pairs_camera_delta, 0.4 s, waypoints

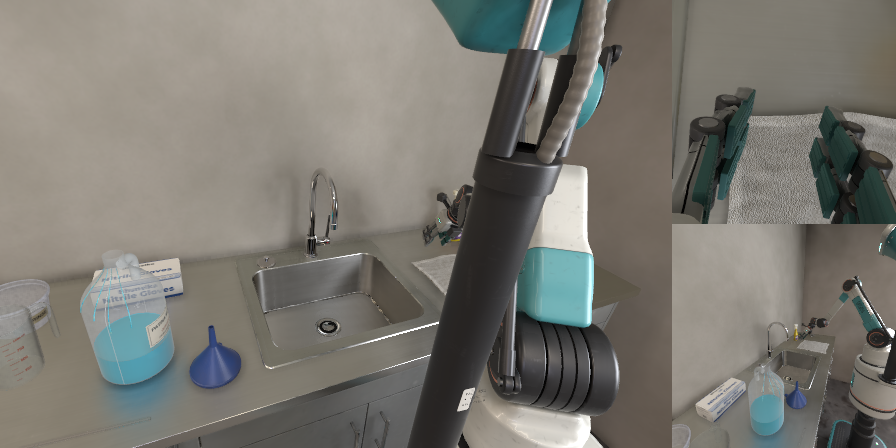R 347 49 1214, -17 47 87, 98 -3 20, 53. Camera 684, 7 -89 -44

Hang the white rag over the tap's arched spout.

position x=-37 y=+77 z=+43 rotation rx=+0.0 ry=-2.2 rz=-1.3
